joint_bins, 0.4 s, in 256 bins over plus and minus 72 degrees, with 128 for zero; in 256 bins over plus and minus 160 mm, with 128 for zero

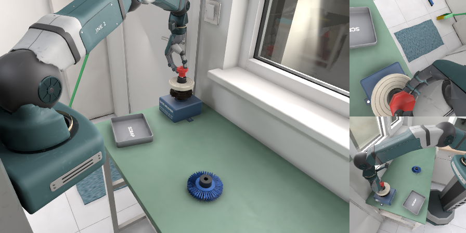R joints -12 64 45 70 -77, 699 111 214, 0 -60 -80, 1 80 -60, 26, tips 14 30 123, 21 70 125, 4 71 125. Torso joints 711. Camera -123 -455 625, 68 49 -55, 60 -80 3

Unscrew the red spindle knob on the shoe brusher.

128 115 154 116 38 29 129 132 127 128 126 128 128 128 128 128
